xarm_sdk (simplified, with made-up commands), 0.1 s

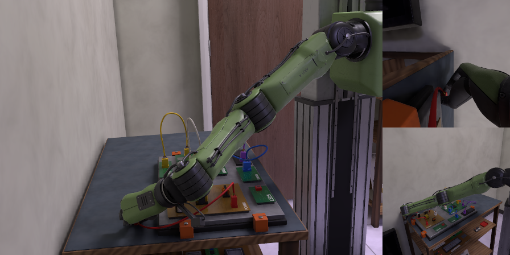R 152 -794 793, -77 3 -64, -2 -100 -2, 3, tips 15 33 124, 16 59 126, 6 43 74, -10 40 66. Base. Camera 1052 -966 1271, -90 33 -27, 35 93 -5
arm.set_servo_cartesian([152.3, -794.3, 792.7, -178.1, 50.4, 0.5])
arm.set_gripper_position(23)
arm.move_thumb(15.1, 33.4, 124.4)
arm.move_index(15.6, 58.9, 126.2)
arm.move_middle(6.4, 43.1, 73.9)
arm.move_ring(-9.9, 40.3, 66.0)
base.move(0.0, 0.0, 0.0)

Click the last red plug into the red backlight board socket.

arm.set_servo_cartesian([152.1, -794.1, 792.2, -178.0, 50.3, 0.6])
arm.set_gripper_position(0)
arm.move_thumb(15.6, 41.0, 122.1)
arm.move_index(17.1, 50.2, 122.9)
arm.move_middle(6.5, 43.1, 70.9)
arm.move_ring(-9.9, 40.3, 63.5)
